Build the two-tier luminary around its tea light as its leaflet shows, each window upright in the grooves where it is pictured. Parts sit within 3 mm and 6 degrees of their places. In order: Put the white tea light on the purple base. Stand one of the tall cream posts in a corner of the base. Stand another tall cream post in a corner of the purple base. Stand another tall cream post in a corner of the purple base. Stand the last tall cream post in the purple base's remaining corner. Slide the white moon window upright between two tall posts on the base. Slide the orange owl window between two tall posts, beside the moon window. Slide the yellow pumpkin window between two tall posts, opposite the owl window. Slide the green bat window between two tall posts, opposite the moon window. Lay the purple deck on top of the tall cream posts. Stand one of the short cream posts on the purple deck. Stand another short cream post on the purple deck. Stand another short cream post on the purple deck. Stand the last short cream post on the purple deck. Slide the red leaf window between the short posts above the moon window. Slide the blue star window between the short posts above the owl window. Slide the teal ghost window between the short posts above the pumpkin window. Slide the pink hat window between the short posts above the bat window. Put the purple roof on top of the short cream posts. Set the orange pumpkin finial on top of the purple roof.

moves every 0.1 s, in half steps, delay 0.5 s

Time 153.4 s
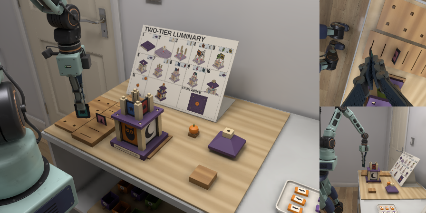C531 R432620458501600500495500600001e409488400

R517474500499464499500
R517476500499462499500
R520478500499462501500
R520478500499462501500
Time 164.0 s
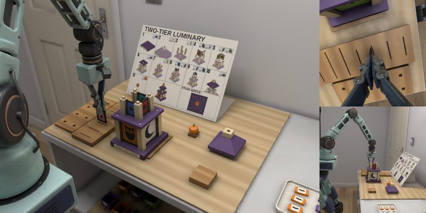C531 R443635475501600501438501421001e421499418

R521456488500538500500
R526456484500538500500
R529458481500538500500
R530460482500538500500
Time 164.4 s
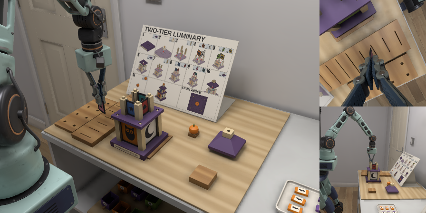C531 R444624473500600501419501442001e419494412

R532462481500538500500
R534462478497538500500
R536462480497536500500
R534462481500536500500
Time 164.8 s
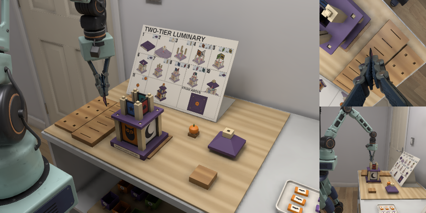C531 R449614470500600501405501467001e419491406

R534460478500538500500
R533460477500538500500
R533462480500538500500
R533462480499538499500
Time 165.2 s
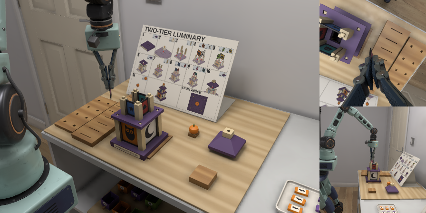C531 R456606466500600500400500496001e420488401

R534462481499538499500
R530472482500538500500e497498494
R524486485499534501500
R513506493500522500500
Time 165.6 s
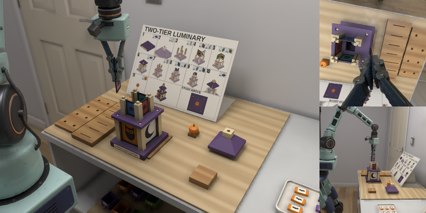C531 R464597461500600501403500524001e421485395

R506520497500512500500
R501518499
hold
hold
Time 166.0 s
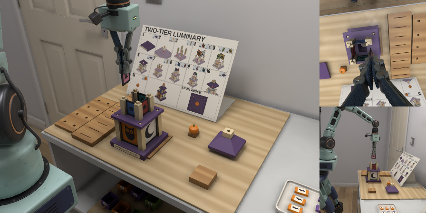C531 R470591457500600501412500548001e421485393

hold
R494512500500502500500
R493526498
R496528501501500499500
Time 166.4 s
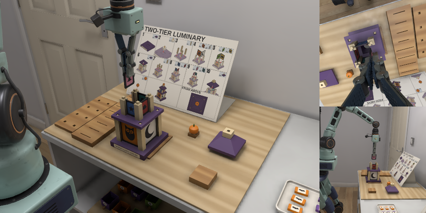C531 R472593456500600500418500557001e421485395

R499524501
R500520500
R500516500
R500514500
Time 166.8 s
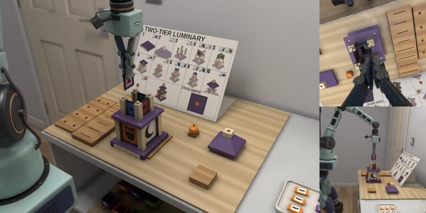C531 R471595456500600500419500558001e421485395

R499514499
hold
R500502500
hold
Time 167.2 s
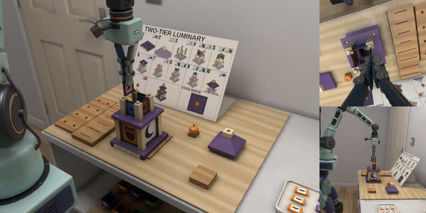C531 R471600456500600501419500558001e421486397

hold
R500518500
R500536500
R500548500
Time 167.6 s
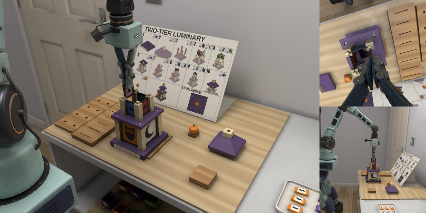C531 R471602456501600501418500558001e421487398

R500548500
R500538500
R500524500
hold
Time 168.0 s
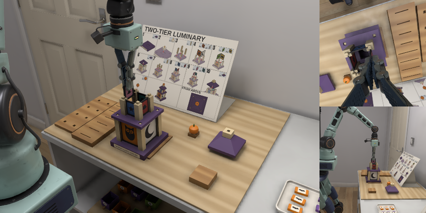C531 R471606456500600501418500558001e421488401

R499504499
hold
hold
R500504500500500500511
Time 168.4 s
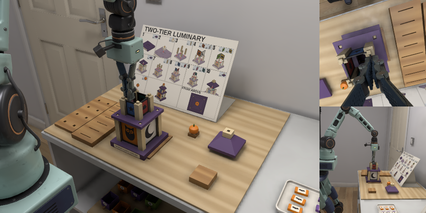C531 R471614456501600501419500558001e422490405

hold
hold
hold
R499490499
R500472500
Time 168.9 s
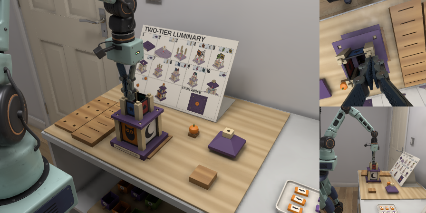C531 R471614456501600501418500558001e422490405

R500454500
R503440500
R524440496499500501504
R555452489
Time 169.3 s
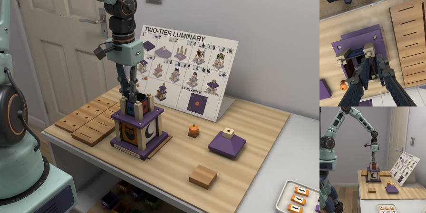C531 R471614456501600501419500558017e422490405

R581476486499500501507
R595506484e532520536
R599524482500500500504
R599528482
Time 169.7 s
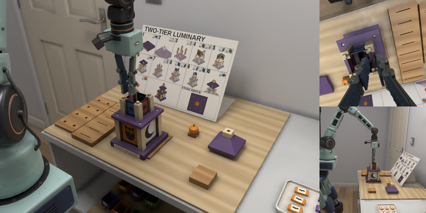C531 R471604456501600501418500558017e422487399

R601526481500500497504
R601526481500500497500
R599528482501500499504
R599528482
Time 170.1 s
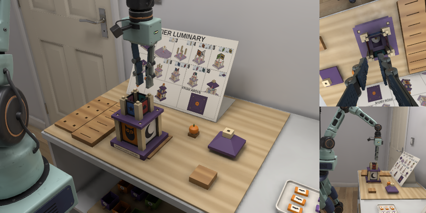C531 R489601453500600501418499558027e430491405

R598526481501500499504
R598526481
R597530482500500497504e568552516
R594538482e569560514
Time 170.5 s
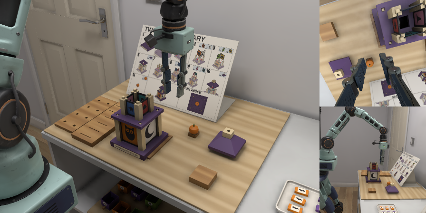C531 R511606449500600500418500558035e443499412

R578554486501500499500e563560511
R557572490
R531572495
R511556500
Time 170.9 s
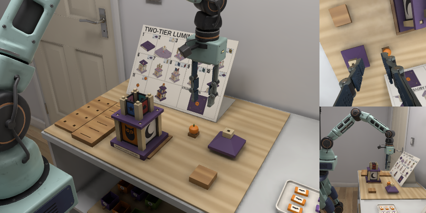C531 R532612444500600500418500558043e459509416

R501534501
hold
hold
hold
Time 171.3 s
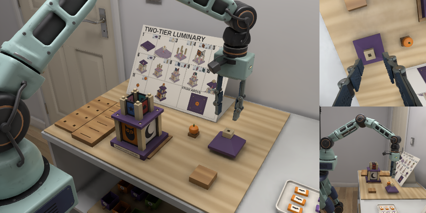C531 R548625441499600500418499557045e471522418

hold
R500514500500498500500
R499526499
R499530499
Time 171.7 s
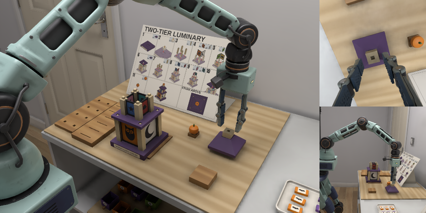C531 R548631441500600500418500557045e472523419

R500524500
R500516500
hold
hold
